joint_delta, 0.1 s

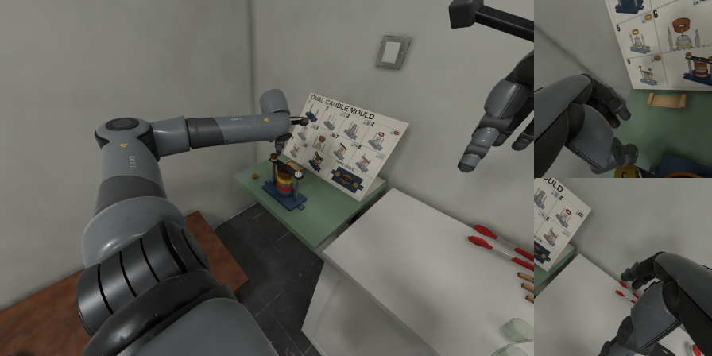R joints 113 42 -62 85 -99 98 -114, 502 68 394, 0 0 -100, 100 0 0, 96, tips 17 -13 122, 29 106 124, 6 107 125, -18 107 121. L joints 14 94 -18 105 58 -70 71, 558 543 150, 0 0 -100, -71 -70 0, 33, tips 16 -25 123, 26 -74 125, 6 -74 125, -13 -40 67. Torso joints 627. Camera 106 66 543, 49 60 -63, 77 -64 0

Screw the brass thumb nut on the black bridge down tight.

R500500501501500501500500 L441541535548511515542504t501503501i500500500m500499499r500500500
